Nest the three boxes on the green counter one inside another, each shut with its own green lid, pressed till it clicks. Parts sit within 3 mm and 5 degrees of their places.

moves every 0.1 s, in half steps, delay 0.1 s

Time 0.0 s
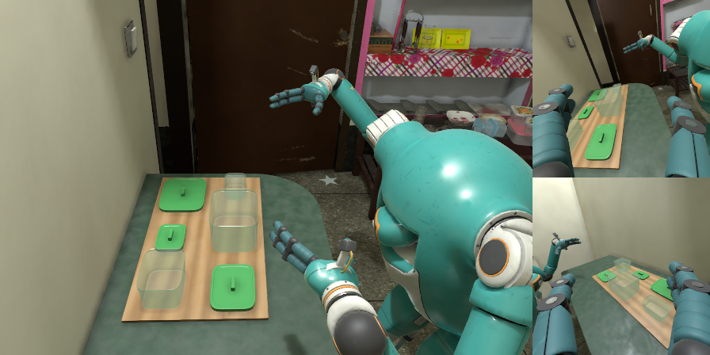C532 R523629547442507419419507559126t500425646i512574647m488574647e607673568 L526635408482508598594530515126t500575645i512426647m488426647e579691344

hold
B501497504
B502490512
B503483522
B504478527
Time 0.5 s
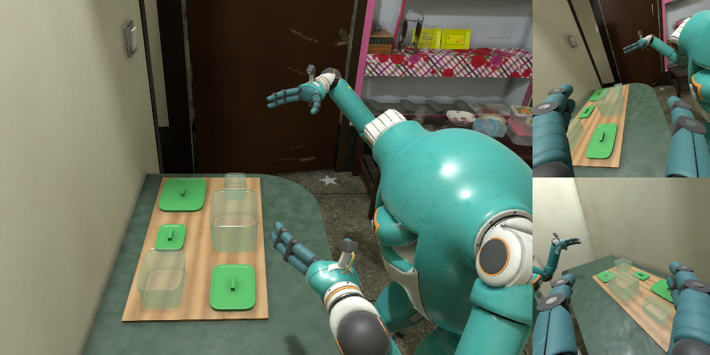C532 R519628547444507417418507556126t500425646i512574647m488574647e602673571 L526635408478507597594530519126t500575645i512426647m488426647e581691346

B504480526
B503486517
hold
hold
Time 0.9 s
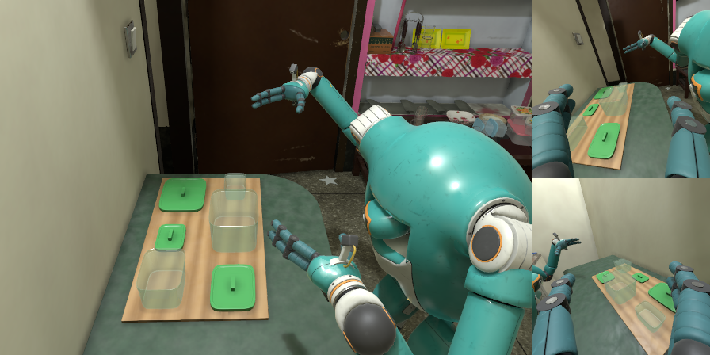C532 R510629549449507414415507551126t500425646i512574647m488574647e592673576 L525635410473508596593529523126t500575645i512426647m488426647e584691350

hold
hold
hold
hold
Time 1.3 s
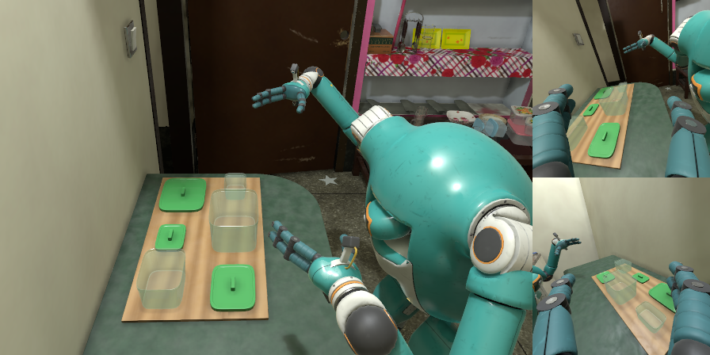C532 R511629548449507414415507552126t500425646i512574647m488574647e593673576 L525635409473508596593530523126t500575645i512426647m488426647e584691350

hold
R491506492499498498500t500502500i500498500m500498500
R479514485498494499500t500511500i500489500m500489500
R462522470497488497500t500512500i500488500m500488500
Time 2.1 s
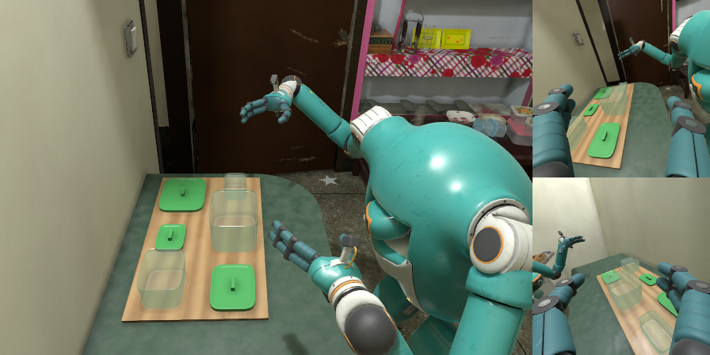C532 R497636534464508407408513536096t500441645i512555646m488555646e577675578 L525635409473508596593530523126t500575645i512426647m488426647e584691350

R443522415506478492500t500506500i500487500m500487500e423482508
R446516410510476493500t500508500i500488500m500488500e419472510
R454514407510476493500t500508500i500488500m500488500e416468506
R459512406513478494500t500509500i500495500m500495500e413464501
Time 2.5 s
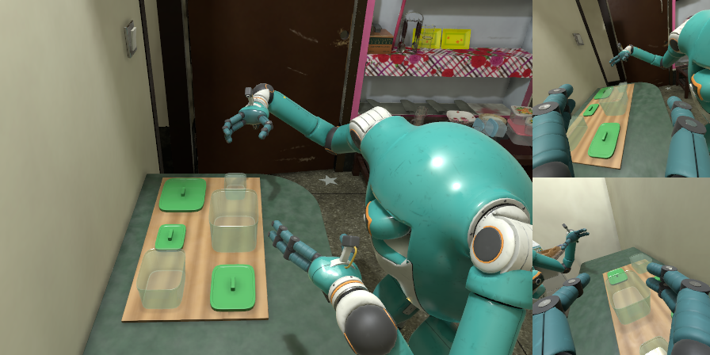C532 R485640515483515403404517520073t500450646i512540647m488540647e559670579 L525635409473508596593530523126t500575645i512426647m488426647e584691350

R463510403517478495500t500509500i500495500m500495500
R468506401522478496500t500509500i500496500m500496500
R474506399524478495500t500509500
R477506396527478498500t500503500i500497500m500497500
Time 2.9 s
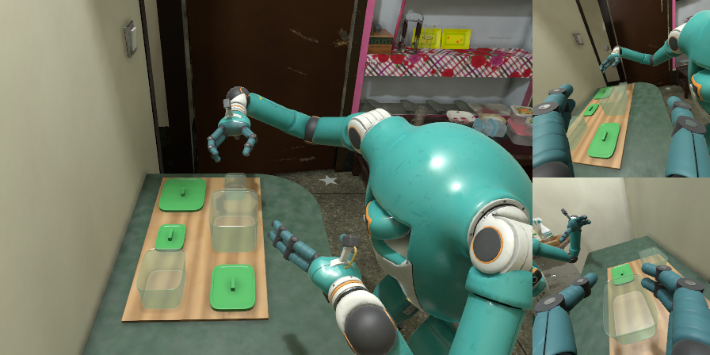C532 R479643494501529404402519505057t500460646i512535647m488535647e539659578 L525635409473508596593530523126t500575645i512426647m488426647e584691350

R479508396531476499500t500510499i500491499m500491499
R484508405534478502500t500502500i500498500m500498500
R484510417537482504500t500510498i500495499m500495499
R483514428539484505500t500499500i500504500m500504500e411468424
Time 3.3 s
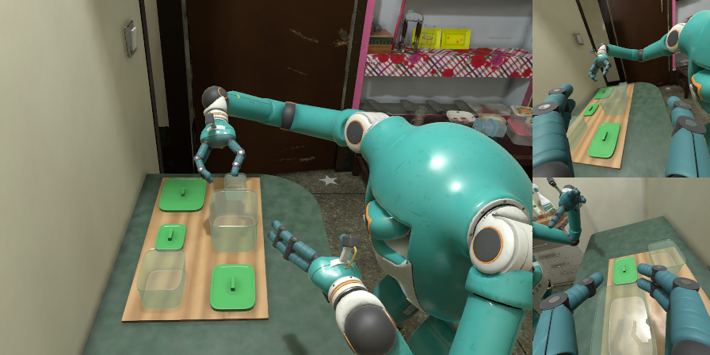C532 R475646474516552416402519494046t500467645i512530646m488530646e517644568 L525635409473508596593530523126t500575645i512426647m488426647e584691350

R478518434545484510500e409480406
R470524442550486512500e418462406
R459530460555490515500e432448412
R449538482554494519500
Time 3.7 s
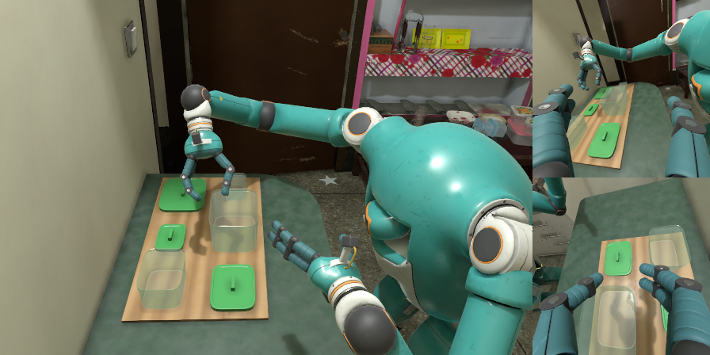C532 R468652463519579442402515489051t500466645i512533646m488533646e500637549 L525635409474508596593530523126t500575645i512426647m488426647e584691350

R438548502552496522500
R430558519550500521500
R429560529546502520500
R432564537539504520500
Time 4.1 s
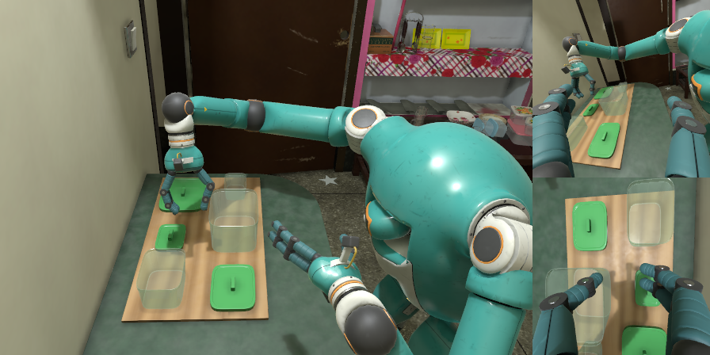C532 R454664467507597476400505492051t500465645i512534646m488534646e493632537 L525635409473508596593530523126t500575645i512426647m488426647e584691350

R437566540535506519500
R447568539528506517500
R461564530520504513500
R475554520512502507500
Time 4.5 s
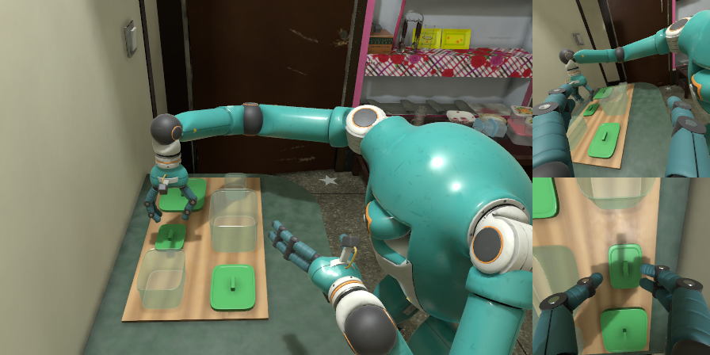C532 R442678475496600497400496495051t500465645i512534646m488534646e492634533 L525635409473508596593530523126t500575645i512426647m488426647e584691350

R486538510506502505500
R495524506
hold
R500502500
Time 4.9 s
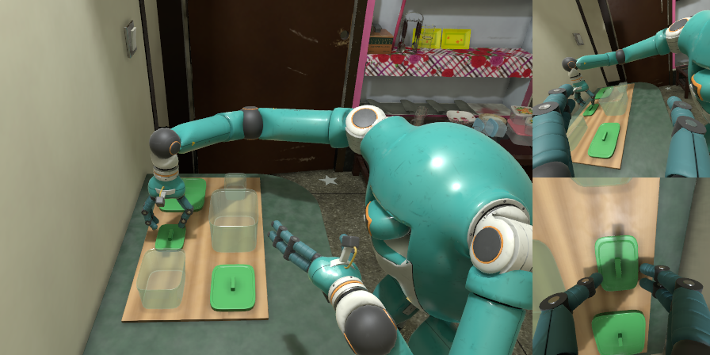C532 R440684477494600500400494496051t500465645i512534646m488534646e492636533 L525635409473508596593530523126t500575645i512426647m488426647e584691350

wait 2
R500502500t500505500i500495500m500495500
R502506499
R502510499
R502512499t500505500i500496500m500496500
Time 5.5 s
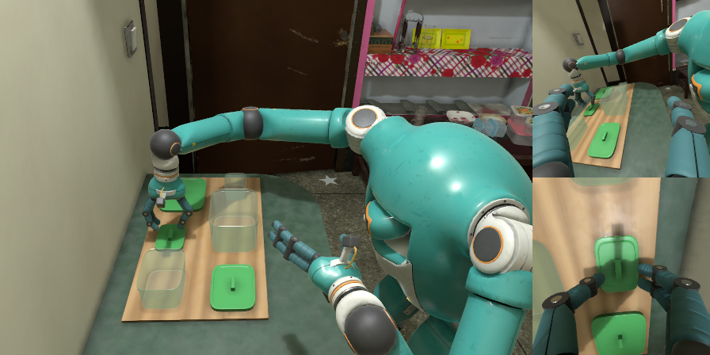C532 R440685477494600499400494496043t500470645i512529646m488529646e492637533 L525635409473508596593530523126t500575645i512426647m488426647e584691350

R502512499502498499500i500496500m500496500
R504512499t500504500i500496500m500496500
R503512497t500504500i500496500m500496500
R502512499501500502500t500504500i500496500m500496500
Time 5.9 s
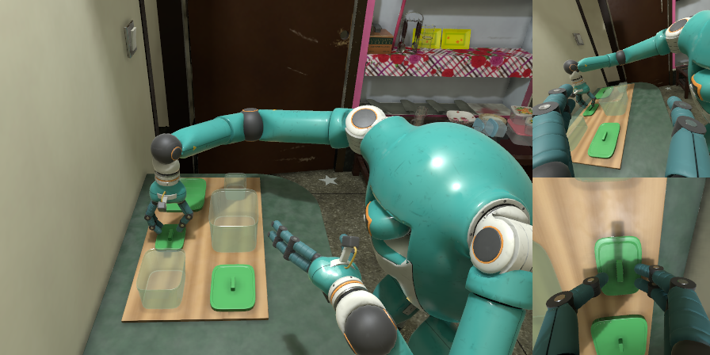C532 R441688477494600500400494495033t500475645i512525646m488525646e492638533 L525635409473508596593530523126t500575645i512426647m488426647e584691350

R502510499t500504500i500496500m500496500
R500510500t500504500i500496500m500496500
R500512500t500504500i500496500m500496500
R500512500t500504500i500496500m500496500
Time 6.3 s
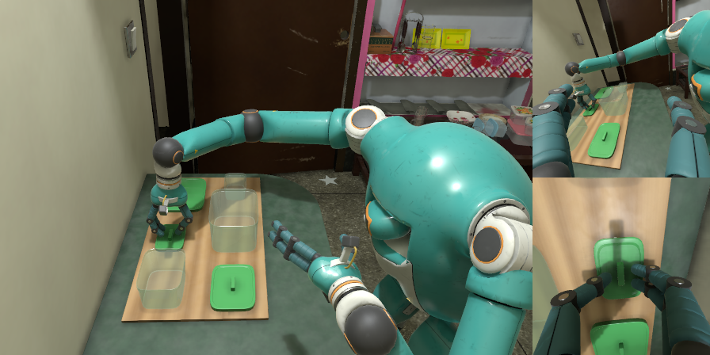C532 R441690477493600500400493495024t500479645i512520646m488520646e493639534 L525635409473508596593530523126t500575645i512426647m488426647e584691350

R500512500t500504500i500496500m500496500
R500512500t500504500i500496500m500496500
R500500500t500504500i500496500m500496500
Ri500496501m500496501
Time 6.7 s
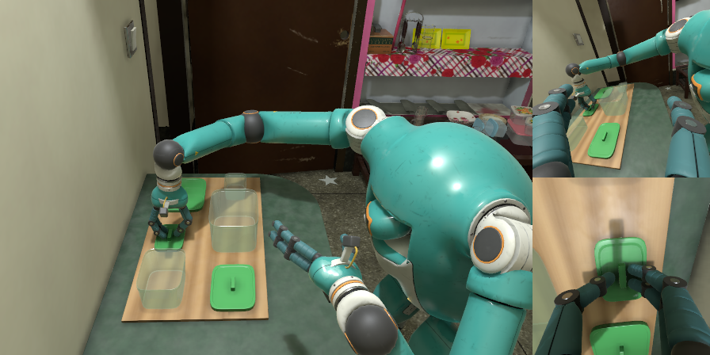C532 R441691477493600500400493495015t500484645i512516646m488516646e493639534 L525635409473508596593530523126t500575645i512426647m488426647e584691350

Rt500504500i500496500m500496500
Rt500504500i500495500m500495500
Ri500495500m500495500
Rt500499500i500498500m500498500
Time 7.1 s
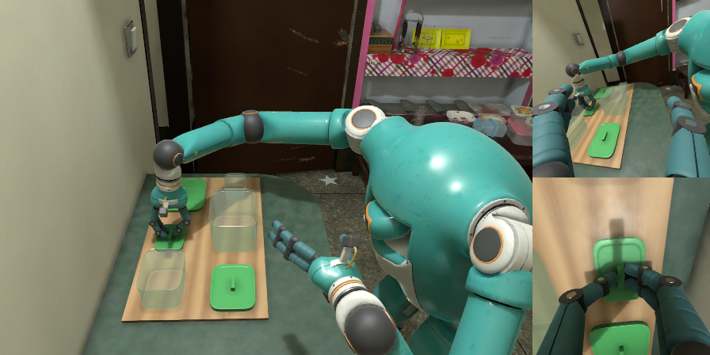C532 R441691477493600500400493495007t500487645i512512647m488512647e493639534 L525635409473508596593530523126t500575645i512426647m488426647e584691350

Rt500505498i500496498m500496498
R500500500t500511495i500493496m500493496
Rt500515493i500490495m500490495
hold
R500500500i500490496m500490496
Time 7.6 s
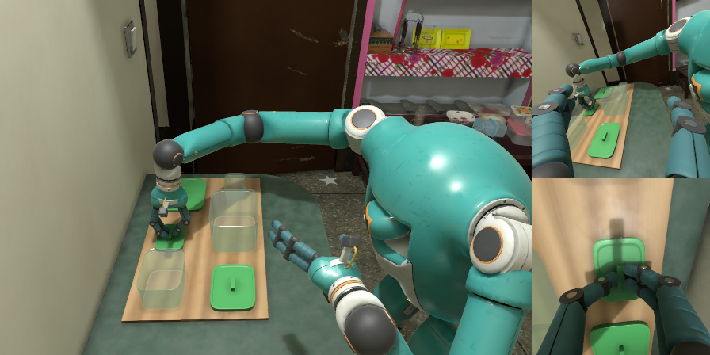C532 R441691477493600500400493495005t500489644i512511646m488511646e493639534 L525635409473508596593530523126t500575645i512426647m488426647e584691350

R500502500
R500504500
hold
hold
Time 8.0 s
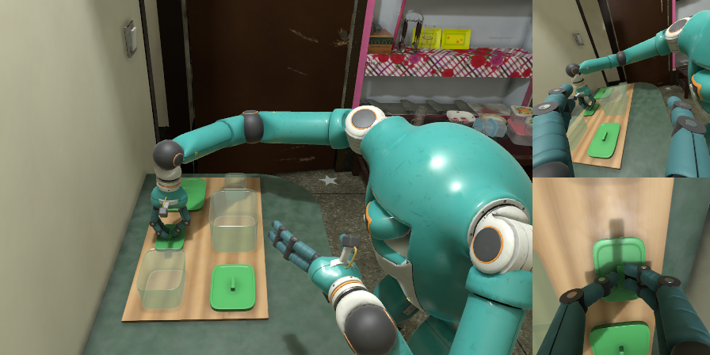C532 R441691477493600500400493495005t500489644i512511646m488511646e493639534 L525635409473508596593530523126t500575645i512426647m488426647e584691350

hold
R500488500
R501470502
R505442511
R515422521
R525414536
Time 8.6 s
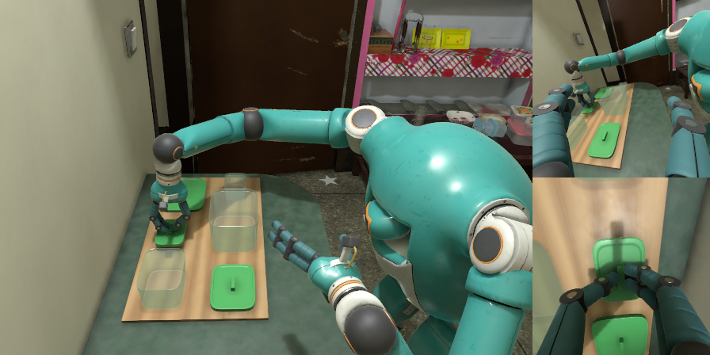C532 R442682478493600501400493495005t500489644i512511646m488511646e493634536 L525635409473507596593530523126t500575645i512426647m488426647e584691350

R537420554
R546434570
R553452580
R557466585
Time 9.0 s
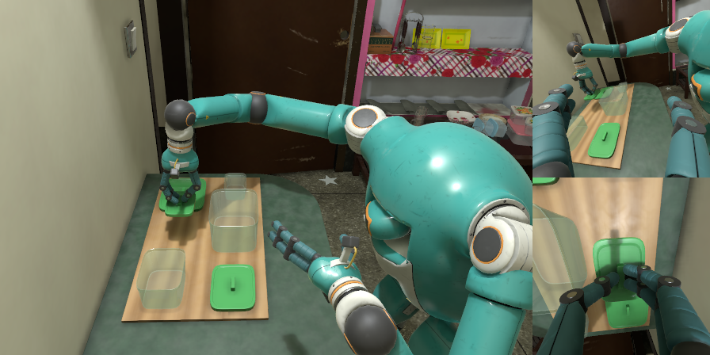C532 R451667490493600500400493495005t500489644i512511646m488511646e500626550 L525635409473507596593530523126t500575645i512426647m488426647e584691350

R560478589
R560488590
R560496590
R560504589
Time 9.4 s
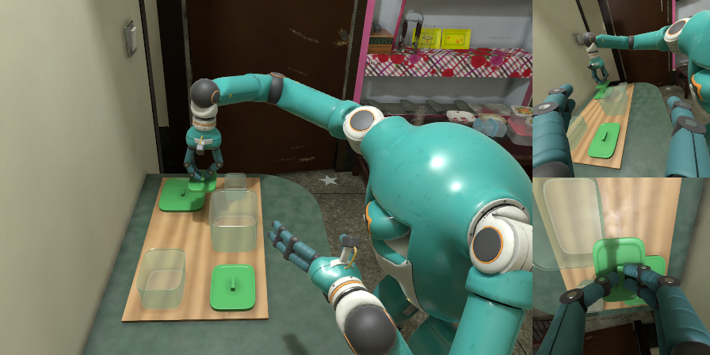C532 R464662509493600500400493495005t500489644i512511646m488511646e516616569 L525635409473507596593530523126t500575645i512426647m488426647e584691350

R559512587
R556526581500500500500
R548538571
R534550552
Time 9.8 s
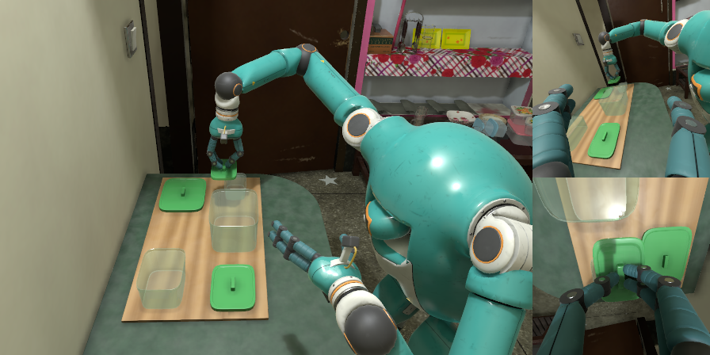C532 R477667527493600501400493495005t500489644i512511646m488511646e539594575 L525635409474507596593530523126t500575645i512426647m488426647e584691350

R521556535
R510546518
R504530507
R500516500
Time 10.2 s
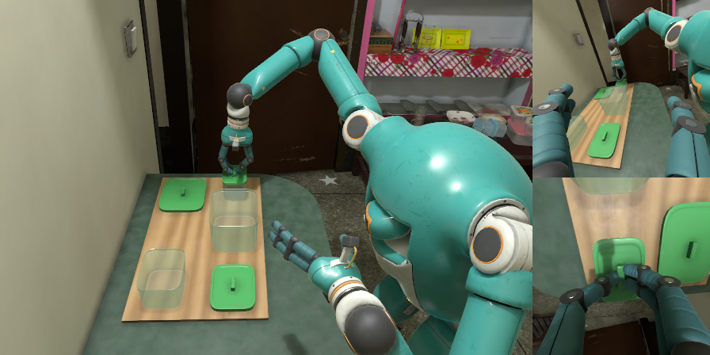C532 R481677534493600500400493495005t500489644i512511646m488511646e541591575 L525635409473508596593530523126t500575645i512426647m488426647e584691350

R500506500
hold
hold
hold
R500504500501498502500
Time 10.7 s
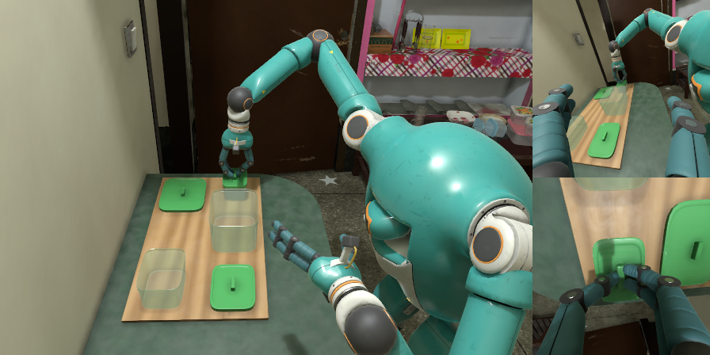C532 R481678534493600500400493495005t500489644i512511646m488511646e541592575 L525635409473508596593530523126t500575645i512426647m488426647e584691350

R502510499501498504500
R502514499501500504500
R500514500
R500514500
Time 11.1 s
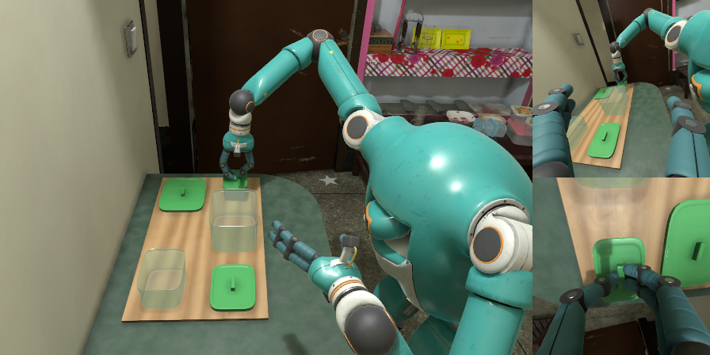C532 R481680534491600501401491495005t500489644i512511646m488511646e541592575 L525635409473508596593530523126t500575645i512426647m488426647e584691350

R500514500
R500516500
R500520500
R498522501
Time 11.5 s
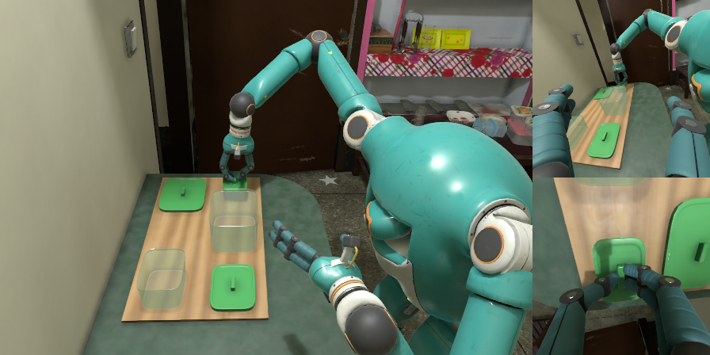C532 R481682534490600501401491495004t500490644i512511646m488511646e540592575 L525635409473507596593530523126t500575645i512426647m488426647e584691350

R500522500
hold
hold
R500494500
R500466500e515492502
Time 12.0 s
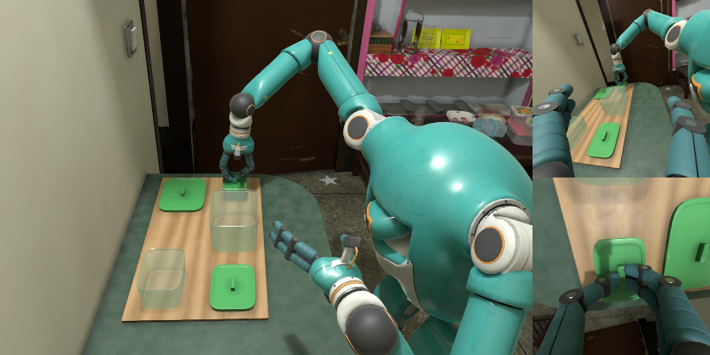C532 R481682534491600501401491495005t500489644i512511646m488511646e540592575 L525636409473507596593529523126t500575645i512426647m488426647e584691350

R497434497
R497414489
R492408473
R486416454
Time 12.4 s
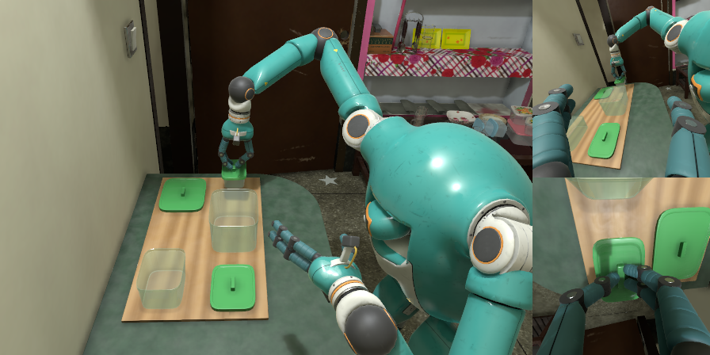C532 R480665531491600501401491495005t500489644i512511646m488511646e543590575 L525635409473507596593530523126t500575645i512426647m488426647e584691350

R478432434
R472450421
R469472409498500499500e376622468
R466488402e373610438
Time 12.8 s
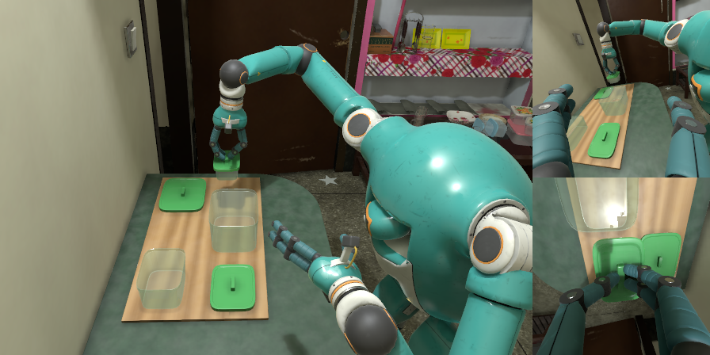C532 R474654515491600500401491495005t500489644i512511646m488511646e524609573 L525635409473508596593530523126t500575645i512426647m488426647e584691350

R467496395e389572421
R466498393e409532412
R467500395e429502415
R467502395e441484415
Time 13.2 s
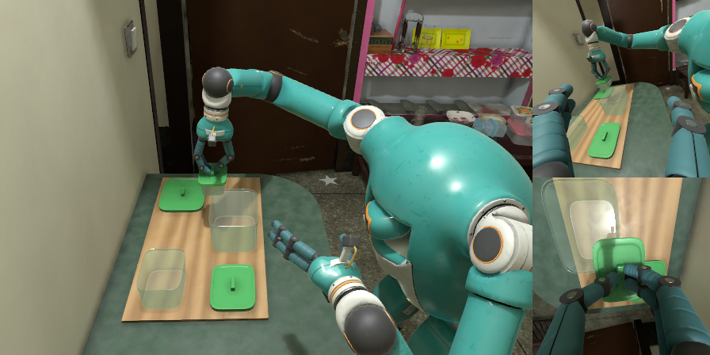C532 R466653492491600500401491495005t500489644i512511646m488511646e503618555 L525635409473508596593530523126t500575645i512426647m488426647e584691350

R467502397e449482413
R467502397e457478413
R465504396e462486407
R465504398
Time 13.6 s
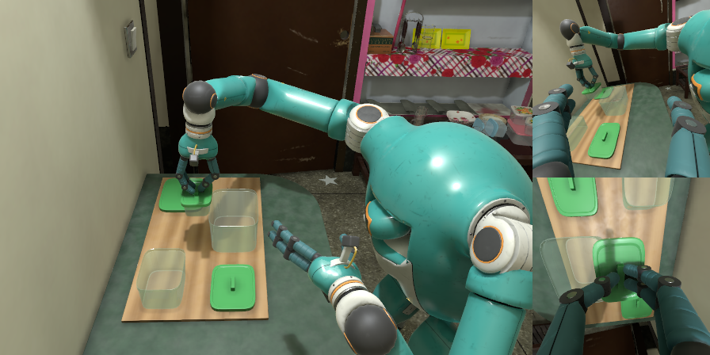C532 R459653470491600500401491495005t500489644i512511646m488511646e493614536 L525635409473508596593530523126t500575645i512426647m488426647e584691350

R467508397
R467510397498500501500
R467512397
R468514401498500501500
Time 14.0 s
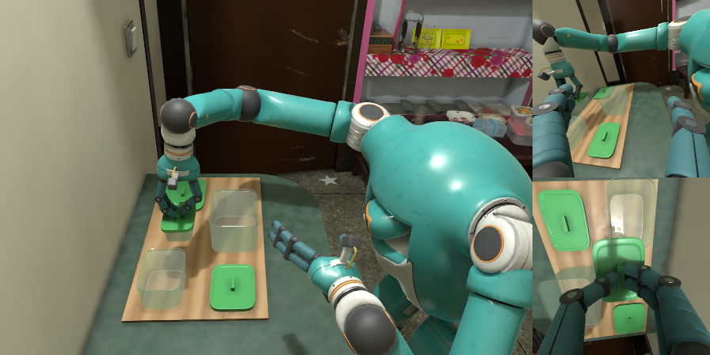C532 R451656448492600500400492495005t500489644i512511646m488511646e488615513 L525635409473508596593530523126t500575645i512426647m488426647e584691350

R472518414
R478522434
R485522458
R492520479
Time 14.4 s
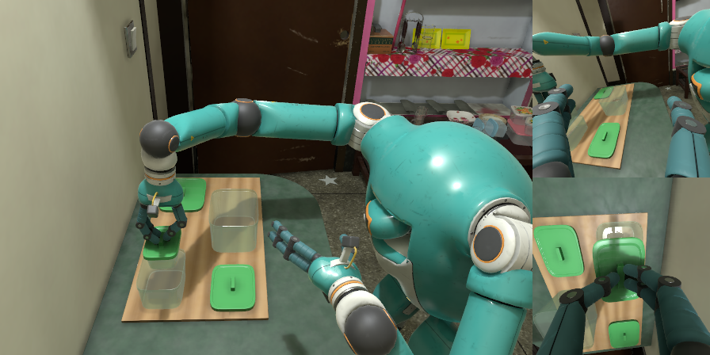C532 R446660433491600500400492495005t500489644i512511646m488511646e488616496 L525635409473508596593530523126t500575645i512426647m488426647e584691350

R496512493
hold
Rt500514494
hold
hold
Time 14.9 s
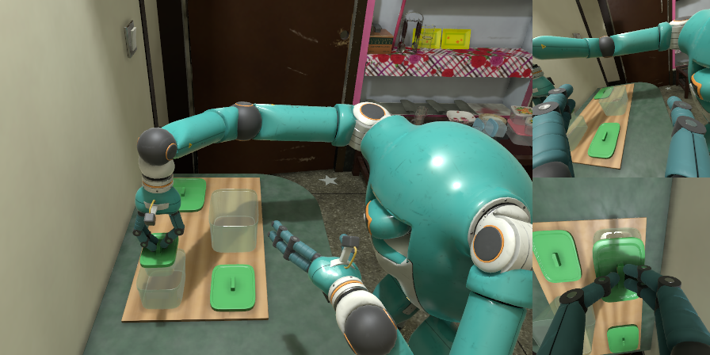C532 R446661432491600500401491495004t500489644i512511646m488511646e488617495 L525635409473508596593530523126t500575645i512426647m488426647e584691350

R500510500t500511495i500492497m500492497
R500524500501502502500t500508496i500494498m500494498
R500546500501502504500t500507497i500495498m500495498
R500560500501500504500t500506498i500496499m500496499
R499564498t500505498
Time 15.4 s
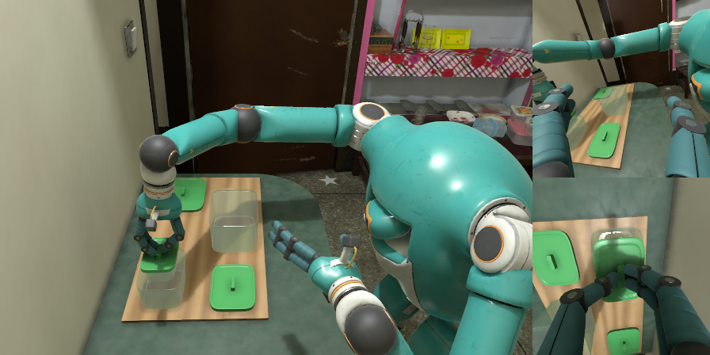C532 R446668432489599500401489495005t500489644i512512646m488512646e488622497 L525635409473508596593530523126t500575645i512426647m488426647e584691350

R499558498i500496499m500497499
R500544500i500496499
R500526500t500504498
R500512500i500497499
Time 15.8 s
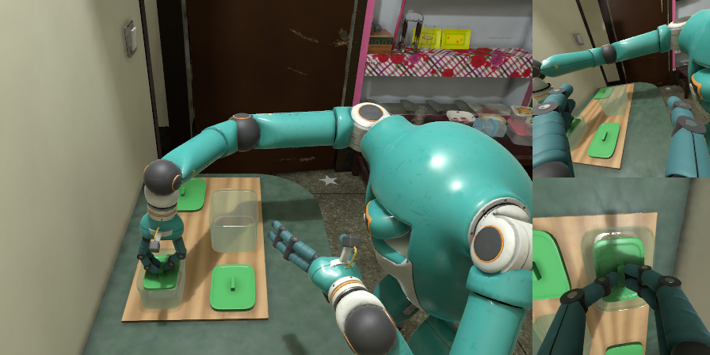C532 R445679432489599500401489495006t500489644i512512647m488512647e488626497 L525635409473508596593530523126t500575645i512426647m488426647e584691350

R500506500
Rm500497499
Rt500504499
hold
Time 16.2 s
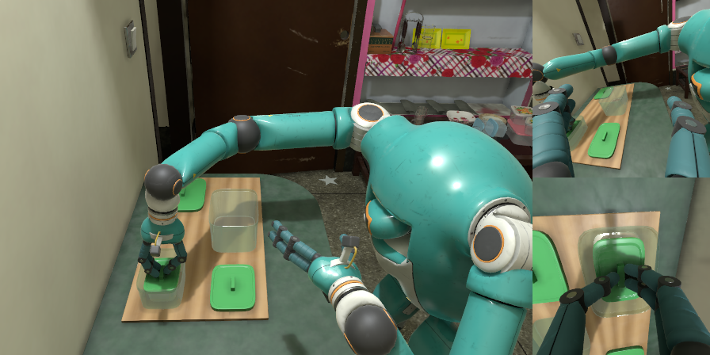C532 R446680432489599500401489495006t500489644i512512647m488512647e488627497 L525635409473508596593530523126t500575645i512426647m488426647e584691350

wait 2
Rt500502499i500499499m500499499
Rt500500499i500499500m500499500
R500498500t500498500i500501500m500501500
R500494500t500497500i500503500m500503500
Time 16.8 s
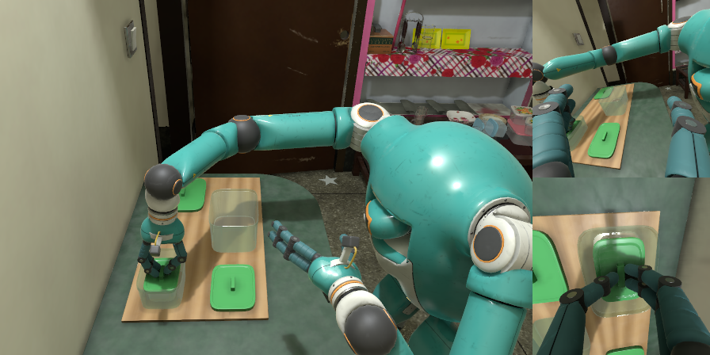C532 R446680432489599500401489495008t500487645i512513647m488513647e488627497 L525635409473508596593530523126t500575645i512426647m488426647e584691350

R500478500t500496500i500504500m500504500
R504462501t500492500i500508500m500508500
R515456502i500507500m500507500
R532462501t500495501
